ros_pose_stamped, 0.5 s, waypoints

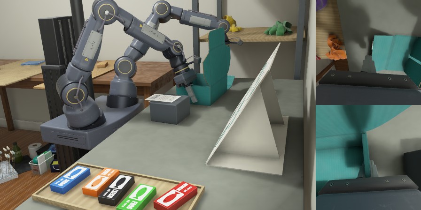R 484 56 823, 42 -1 -91, -4 -100 0, 9. L 487 450 854, -1 -3 -100, -2 -100 3, 0. Base. Camera 951 -1159 1237, -44 84 -31, 89 45 -6
right_pose: {position: {x: 0.4841, y: 0.0565, z: 0.8233}, orientation: {x: 0.977, y: -0.019, z: 0.213, w: 0.003}}
right_gripper: {position: 0.0091}
left_pose: {position: {x: 0.4872, y: 0.4500, z: 0.8543}, orientation: {x: 1.000, y: -0.012, z: -0.003, w: 0.017}}
left_gripper: {position: 0.0000}
base: {forward: 0.0000, left: 0.0000, turn_left: 0.000}

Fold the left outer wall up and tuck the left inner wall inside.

right_pose: {position: {x: 0.4845, y: 0.0573, z: 0.8215}, orientation: {x: 0.976, y: -0.020, z: 0.215, w: 0.003}}
right_gripper: {position: 0.0066}
left_pose: {position: {x: 0.4873, y: 0.4578, z: 0.8355}, orientation: {x: 0.998, y: -0.013, z: 0.000, w: 0.059}}
left_gripper: {position: 0.0001}
